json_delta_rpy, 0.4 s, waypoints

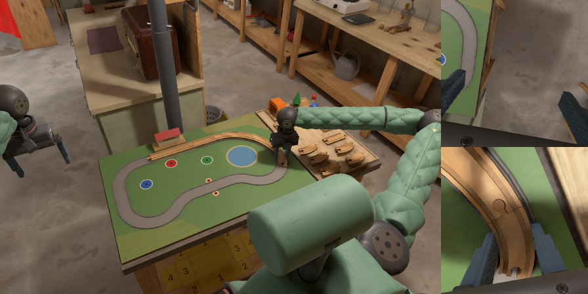R 638 -356 28, -1 1 -100, -25 -97 -1, 39. L 618 484 363, 0 0 -100, -1 100 0, 110. Base. Camera -121 265 965, 67 -29 -68, -41 -91 -2

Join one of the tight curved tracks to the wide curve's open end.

{"right": {"position": {"x": -0.3, "y": -0.4, "z": -1.1}, "rotation": {"roll": 0.1, "pitch": 0.0, "yaw": 0.0}, "grip": 0.48}, "left": {"position": {"x": -0.1, "y": -0.1, "z": 0.0}}}
